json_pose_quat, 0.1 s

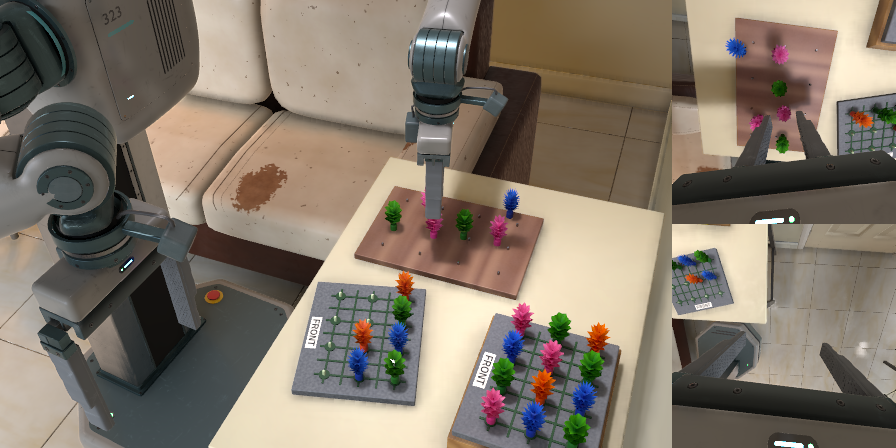R 488 -457 272, 0 0 -100, 0 -100 0, 128. L 567 98 90, 0 0 -100, 34 -94 0, 42. Base. Camera 923 -758 867, -40 63 -66, 87 48 -7
{"right": {"position": [0.488, -0.457, 0.272], "rotation": [0.000, -1.000, 0.000, 0.001], "gripper": 0.128}, "left": {"position": [0.567, 0.098, 0.090], "rotation": [0.001, -0.985, -0.171, 0.002], "gripper": 0.042}, "base": [0.000, 0.000, 0.000]}

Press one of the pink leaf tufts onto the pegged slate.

{"right": {"position": [0.489, -0.458, 0.272]}, "left": {"position": [0.568, 0.098, 0.071], "rotation": [0.002, -0.985, -0.171, 0.003]}}
